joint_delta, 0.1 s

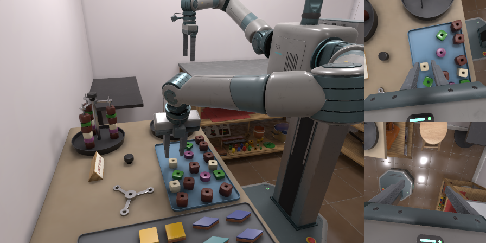R joints -6 114 17 124 -64 85 -142, 408 -443 237, 0 0 -100, 0 -100 0, 128. L joints 95 44 -103 96 -73 66 -45, 634 192 57, -1 -33 -94, -100 3 0, 37. Torso joints 677. Base. Camera 775 837 496, -23 -87 -44, -97 25 1

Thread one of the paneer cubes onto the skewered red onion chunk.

R499499499501498499501500 L493504499495495495488500 T502 B500500500
